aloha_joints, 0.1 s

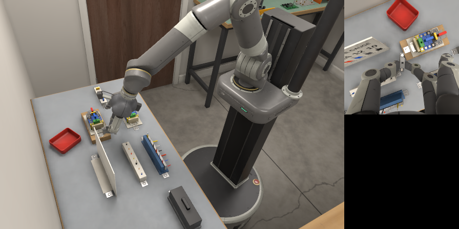R joints -8 30 -26 110 9 25 93, 648 -168 1001, 33 -19 -92, -57 -82 -3, 4, tips 0 -14 174, 30 106 171, 0 14 177, -30 111 167. Torso joints 809. Camera 983 539 1831, -49 -53 -70, -79 61 9
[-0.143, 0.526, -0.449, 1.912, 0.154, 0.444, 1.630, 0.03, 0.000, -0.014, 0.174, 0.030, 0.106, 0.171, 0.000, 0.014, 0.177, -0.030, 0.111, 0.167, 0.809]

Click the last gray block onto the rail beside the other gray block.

[0.034, 0.450, -0.343, 1.951, 0.250, 0.464, 1.233, 0.00, 0.000, 0.015, 0.159, 0.030, 0.109, 0.169, 0.000, -0.031, 0.148, -0.030, 0.103, 0.172, 0.809]
